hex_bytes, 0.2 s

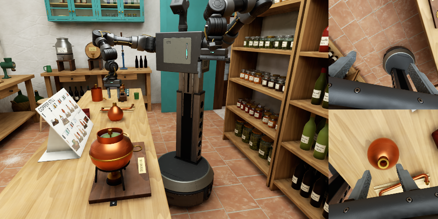R -355 370 1362, 0 100 0, -100 0 8, 54. L 218 155 909, 0 100 0, -84 0 54, 110. Base. Camera 542, 0 33 95, 100 1 0

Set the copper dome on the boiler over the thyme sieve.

815803919800800800830800800800800800800000800800800
